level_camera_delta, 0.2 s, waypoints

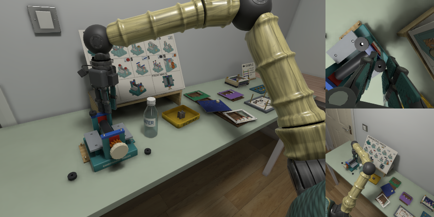R -193 309 547, 0 100 0, 35 0 94, 21. Base. Camera 458, 2 49 87, 100 -5 0

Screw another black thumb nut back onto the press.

R500501500500559500491
